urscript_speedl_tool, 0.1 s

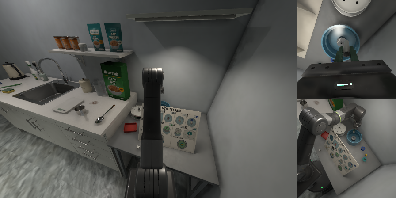R 94 536 804, 0 100 0, -40 0 92, 20. Base. Camera 720, 0 57 82, 100 0 0

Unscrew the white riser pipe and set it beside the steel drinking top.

speedl(in_tool([0.136, 0.141, 0.017, 0.01, 0.00, 0.69]), a=5)
rq_move(253)
set_base([0.000, 0.000, 0.00])
